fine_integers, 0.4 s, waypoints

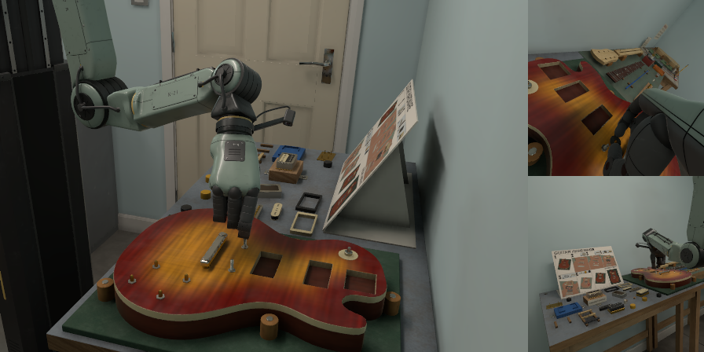R 552 -104 90, 1 1 -100, 47 -89 0, 5, tips 22 39 129, 24 72 130, 8 54 78, -14 51 69. Base. Camera 890 -732 498, -40 83 -39, 89 45 5
55203,-10397,8994,-30459,-7523,-141,505,2210,3869,12862,2402,7184,13035,794,5384,7757,-1373,5072,6926,0,0,0

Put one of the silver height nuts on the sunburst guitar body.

55197,-10432,8622,-30471,-7522,-43,0,2237,4168,12711,2409,6870,12899,796,5386,7748,-1371,5042,6947,2,0,0
